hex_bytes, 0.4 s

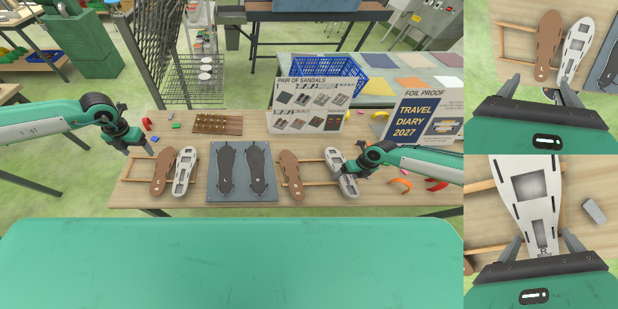R 537 668 311, 0 100 0, 100 0 3, 87. L -358 492 330, 0 100 -1, 100 0 -4, 86. Base. Head 0 57. Camera 1504, 0 84 55, 100 0 0

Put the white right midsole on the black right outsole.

7FB8038048008008006FF80080080080080080037D800800800800800
